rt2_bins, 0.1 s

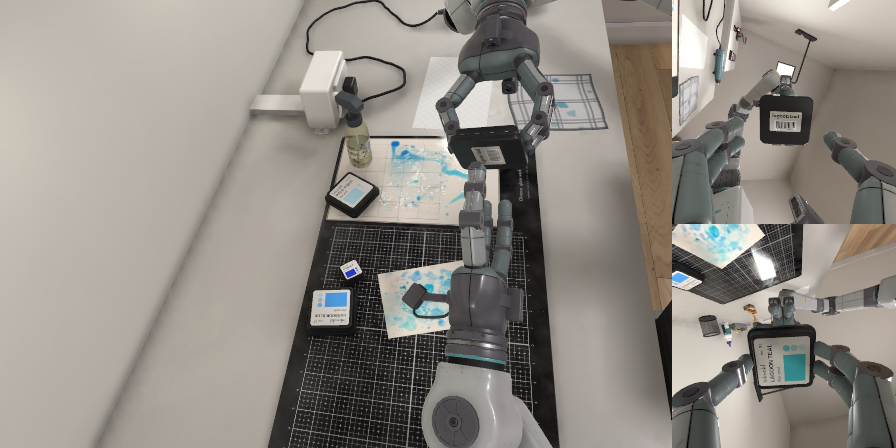R 600 -13 255, 0 95 -31, -97 8 24, 62, tips 0 -41 145, 12 38 147, -12 38 147. L 600 55 232, 0 -95 31, 25 30 92, 87, tips 0 53 145, 12 -52 147, -12 -52 147. Camera 623 394 652, 26 -54 -80, -96 -22 -17

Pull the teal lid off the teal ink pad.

0 128 128 128 128 128 128 159 128 128 128 128 128 128 128 128 128 128 125 129 128 128 127 78 128 128 128 128 128 128 128 128 128
